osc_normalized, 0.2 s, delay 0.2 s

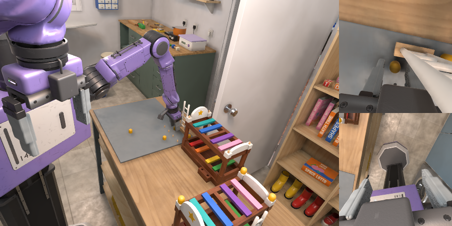R 348 -89 544, 0 0 -100, 0 -100 0, 94. L 222 688 35, 12 23 -97, 88 -48 0, 40. Base. Camera 644 -273 793, -37 76 -54, 87 49 10

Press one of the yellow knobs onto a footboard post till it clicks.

[0.000, 0.000, 0.000, 0.000, 0.000, 0.000, -1.00, 0.000, 0.000, 0.000, 0.000, 0.000, 0.000, 0.15, 0.000, 0.000, 0.000]
